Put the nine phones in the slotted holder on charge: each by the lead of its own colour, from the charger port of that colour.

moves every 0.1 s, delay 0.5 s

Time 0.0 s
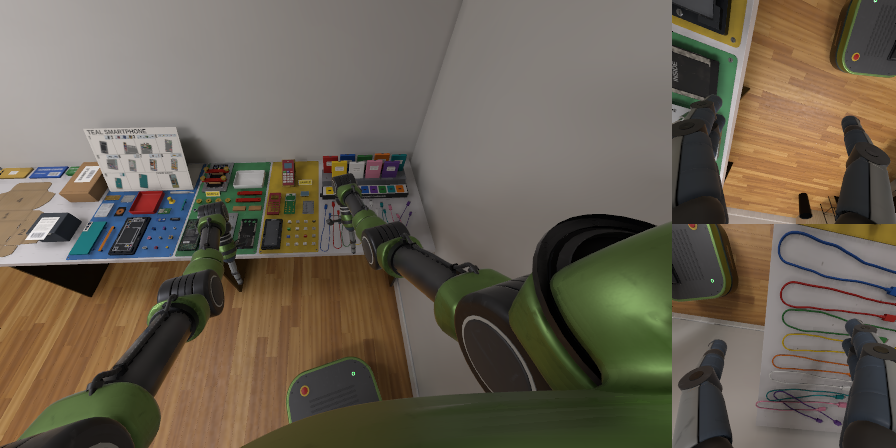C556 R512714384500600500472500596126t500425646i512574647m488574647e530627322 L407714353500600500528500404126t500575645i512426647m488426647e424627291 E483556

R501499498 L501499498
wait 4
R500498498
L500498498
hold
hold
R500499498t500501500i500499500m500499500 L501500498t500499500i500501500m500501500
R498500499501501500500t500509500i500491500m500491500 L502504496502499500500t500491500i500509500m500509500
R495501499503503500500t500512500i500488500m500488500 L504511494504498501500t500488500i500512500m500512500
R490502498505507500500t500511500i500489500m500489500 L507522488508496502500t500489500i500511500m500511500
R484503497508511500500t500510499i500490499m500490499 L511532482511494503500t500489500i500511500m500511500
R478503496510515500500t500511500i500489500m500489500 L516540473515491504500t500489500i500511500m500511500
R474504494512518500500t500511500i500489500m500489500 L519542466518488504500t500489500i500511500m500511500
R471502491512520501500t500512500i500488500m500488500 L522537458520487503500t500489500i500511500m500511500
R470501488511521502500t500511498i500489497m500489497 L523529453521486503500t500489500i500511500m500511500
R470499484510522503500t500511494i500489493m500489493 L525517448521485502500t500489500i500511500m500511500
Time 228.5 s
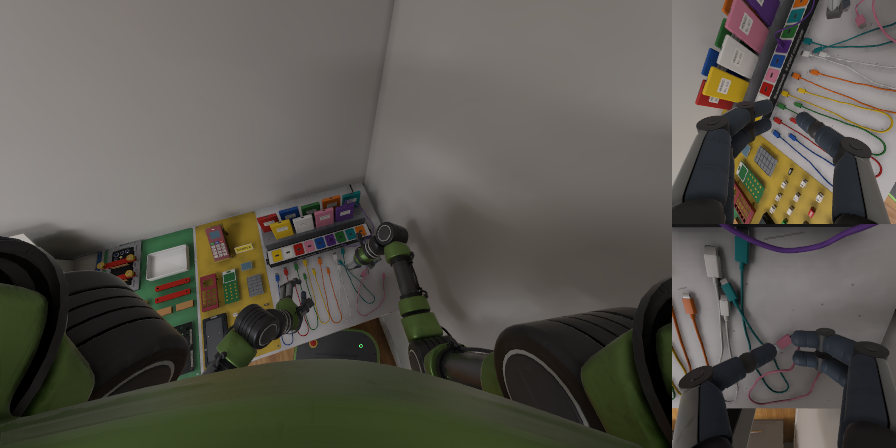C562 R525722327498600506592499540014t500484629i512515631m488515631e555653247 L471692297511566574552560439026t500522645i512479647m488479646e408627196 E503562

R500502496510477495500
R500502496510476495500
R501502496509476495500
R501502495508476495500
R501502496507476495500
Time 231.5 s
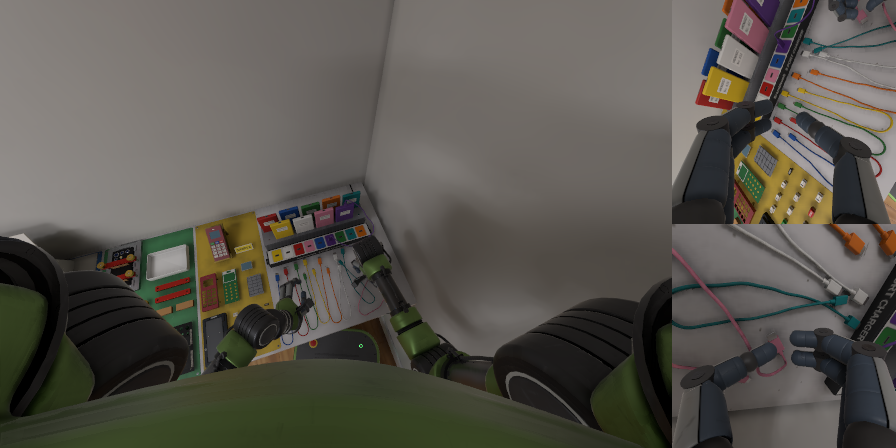C562 R525727321483596522431472566013t500484630i512514631m488514631e556653242 L471692297511566574552560439026t500522645i512479647m488479646e408627197 E503562

hold
hold
hold
hold
R503502501498497498500
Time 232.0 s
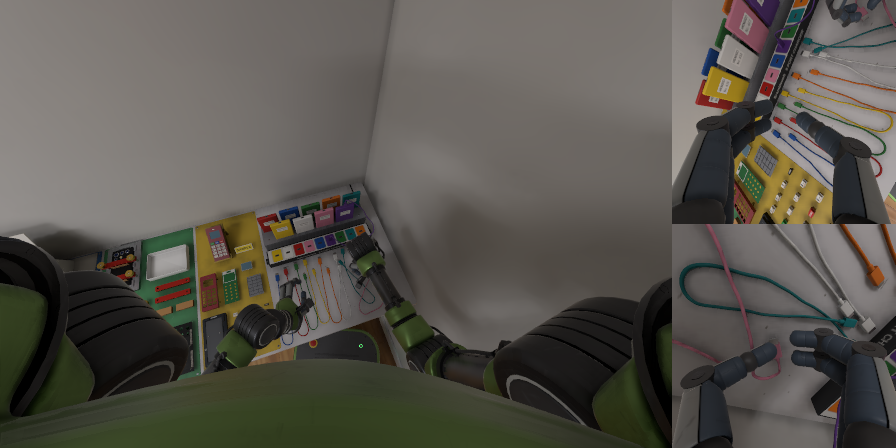C562 R525727320486598511415482550013t500484630i512514631m488514631e554653246 L471692297511566574552560439026t500522645i512479647m488479646e408627196 E503562

R506505502497494497500
R509510504495491494500
R512513505495489493500
R510515505495490494500
R507514503497493496500
R504512501
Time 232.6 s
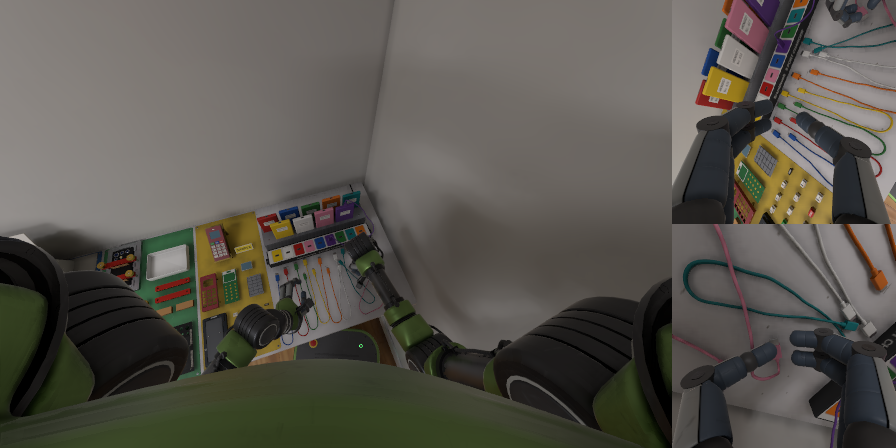C562 R526728320487599509413484547013t500484630i512514631m488514631e554653247 L471692297511566574552560439026t500522645i512479647m488479646e408627197 E503562

R502508500
R501505500
hold
hold
Rt500504500i500496500m500496500
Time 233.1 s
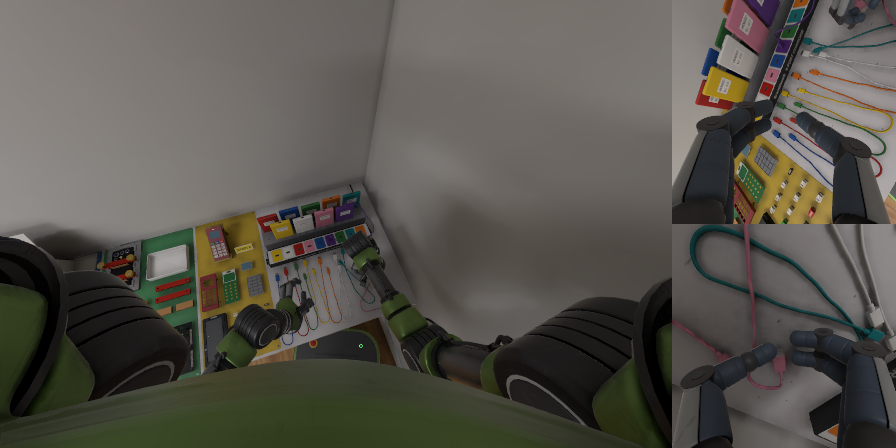C562 R529733321493600503408493538013t500484630i512514631m488514631e552652251 L471692297511566574552560439026t500522645i512479647m488479646e408627196 E503562

Rt500505500i500495500m500495500
Rt500505500i500495500m500495500
Rt500505500i500495500m500495500
Rt500505500i500495500m500495500
Rt500505500i500495500m500495500
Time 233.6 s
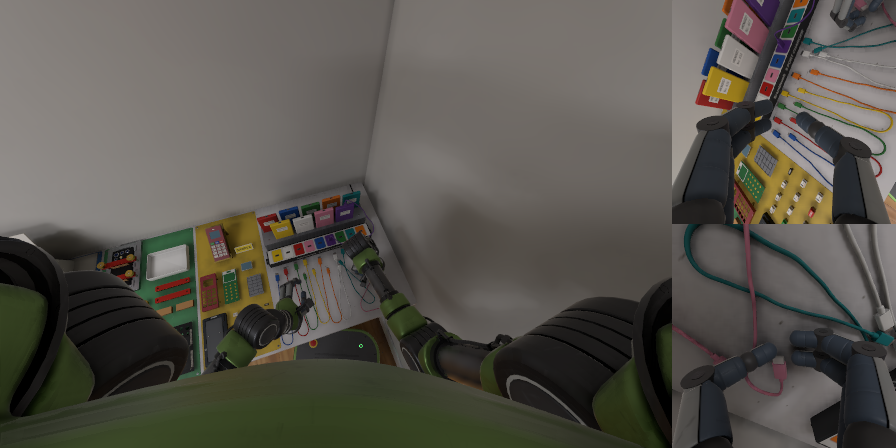C562 R529734322493600503408493538012t500485630i512514631m488514631e551652252 L471692297511566574552560439026t500522645i512479647m488479646e408627197 E503562

Rt500505500i500495500m500495500
Rt500505500i500495500m500495500
Rt500501499i500499499m500499499
Rt500504497i500497498m500497498
Rt500505497i500496498m500496498
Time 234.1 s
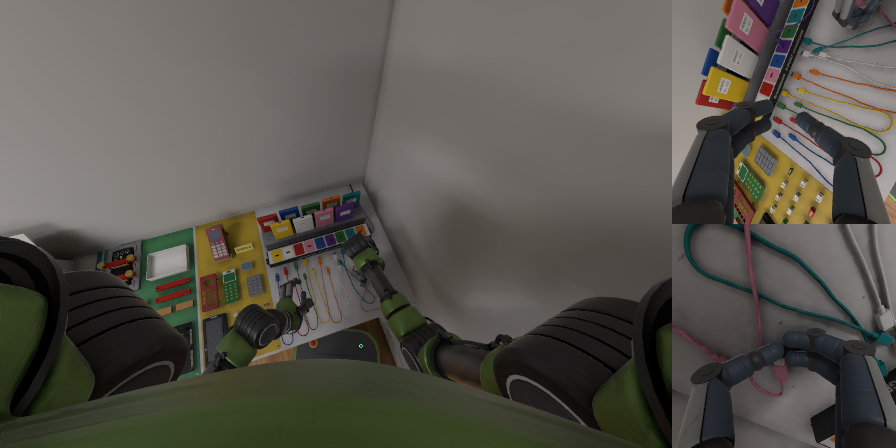C562 R529734322493600503408493538000t500493630i512506631m488506631e551652252 L471692297511566574552560439026t500522645i512479647m488479646e408627197 E503562

Ri500496498
hold
hold
Rm500497498
hold
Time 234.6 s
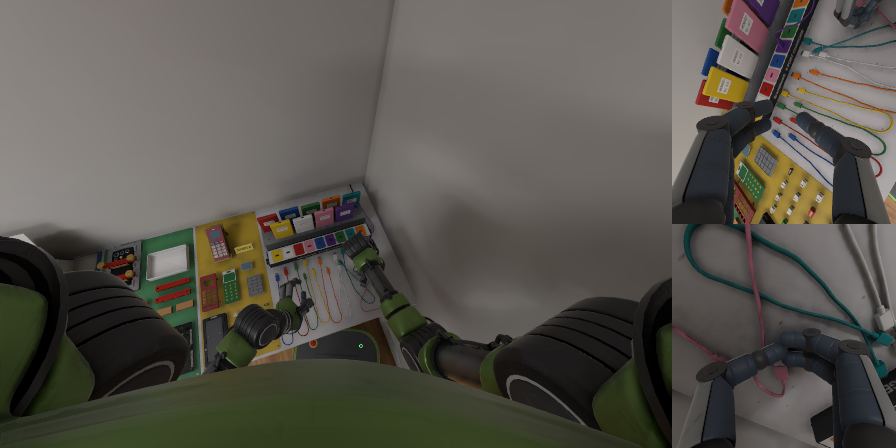C562 R529734322493600503408493538000t500495629i512504631m488504631e551652252 L471692297511566574552560439026t500522645i512479647m488479646e408627196 E503562

hold
hold
hold
hold
hold
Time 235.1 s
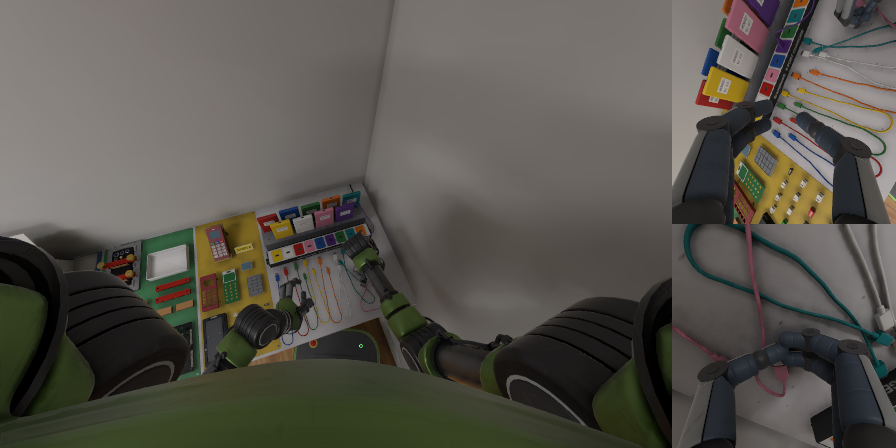C562 R529734322493600503408493538000t500496630i512503631m488503631e551652252 L471692297511566574552560439026t500522645i512479647m488479646e408627196 E503562

hold
hold
hold
hold
hold
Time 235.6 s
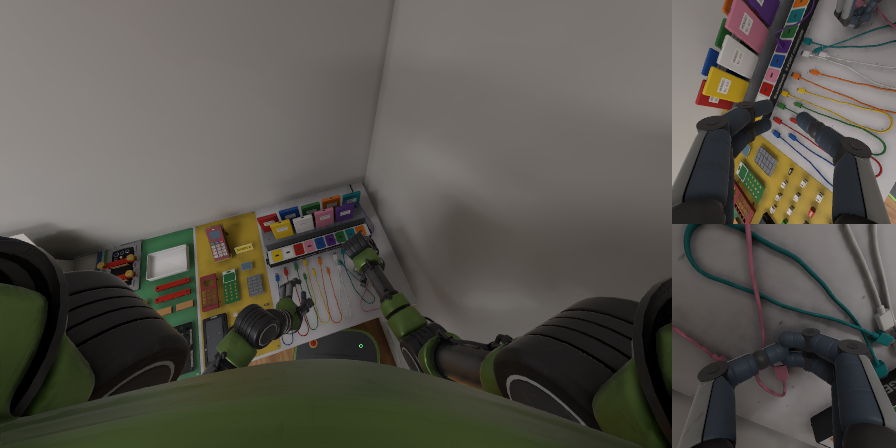C562 R529734322493600503408493538000t500496630i512503631m488503631e551652252 L471692297511566574552560439026t500522645i512479647m488479646e408627196 E503562

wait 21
Rt500501498i500500499m500500499
Rt500494499i500506499m500506499
Rt500489500i500510500m500510500
Ri500510500m500510500
hold
Rt500497500
hold
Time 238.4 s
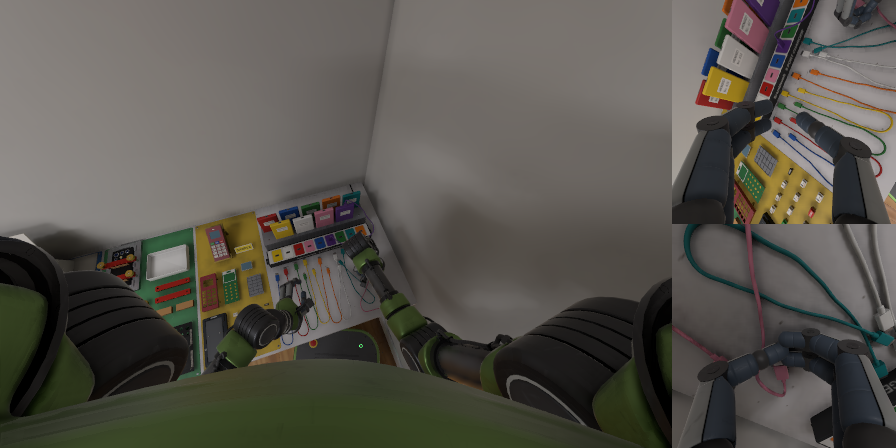C562 R529734322493600503408493538000t500495629i512504631m488504631e551652252 L471692297511566574552560439026t500522645i512479647m488479646e408627196 E503562

hold
R501497499
R501494499
R501490500
R501488501
